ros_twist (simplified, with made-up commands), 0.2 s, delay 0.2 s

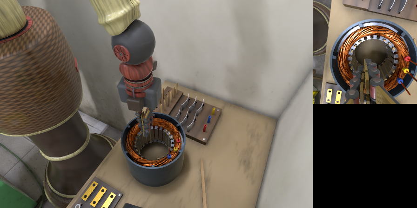R 385 -370 186, 0 -1 -100, 84 -54 0, 0. Camera 335 -710 684, 16 63 -76, 95 -29 -4

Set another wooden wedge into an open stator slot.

twist: {linear: {x: 0.100, y: 0.210, z: -0.035}, angular: {x: -0.10, y: 0.00, z: 1.42}}
gripper: {position: 0.013}
